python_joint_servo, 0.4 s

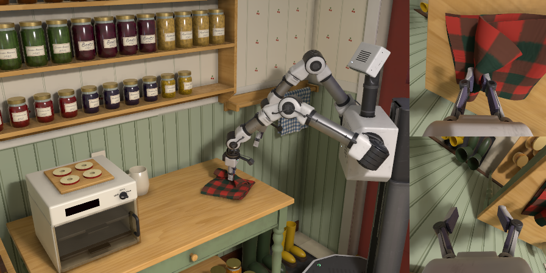R joints 148 -15 113 -3 -24 22, 544 -222 148, 21 -21 -96, 20 97 -16, 81. L joints 120 -19 71 33 -45 -22, 659 26 55, 6 -25 -97, 29 93 -23, 15. Torso joints 607. Camera 482 1867 971, 15 -92 -36, -99 -16 -1
right.servo_j([2.591, -0.257, 1.971, -0.051, -0.422, 0.388])
right.gripper.move(0.081)
left.servo_j([2.100, -0.335, 1.234, 0.568, -0.786, -0.379])
left.gripper.move(0.015)
torso.move(0.607)

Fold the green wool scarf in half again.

right.servo_j([2.591, -0.258, 1.970, -0.051, -0.423, 0.388])
left.servo_j([2.097, -0.331, 1.229, 0.564, -0.789, -0.378])
left.gripper.move(0.008)
